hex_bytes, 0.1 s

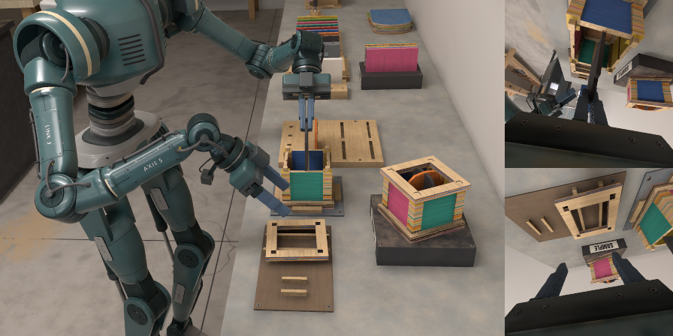R 21 628 938, 69 73 -3, 4 0 100, 82. L 87 581 1156, -8 67 -74, 99 0 -10, 5. Base. Camera 758, -3 51 86, 100 6 0

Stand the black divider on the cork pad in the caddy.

80080080080080080041380C80180D7DF8237F4FF3800800800
